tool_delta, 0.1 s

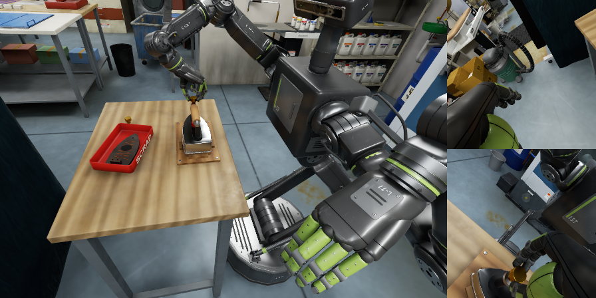R -89 392 746, 0 100 1, 95 0 30, 18, tips 14 31 124, 24 64 125, 6 64 125, -10 43 56, -22 42 51. L 164 308 154, -1 100 0, 89 1 45, 96, tips 15 12 123, 21 -106 124, 4 -106 125, -13 -107 122, -28 -104 102. Base. Camera 1406, 4 65 76, 100 -6 0

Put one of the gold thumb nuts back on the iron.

R501501500500499557485t502517495i499494498m500491496r500500500l501499500 L500500500
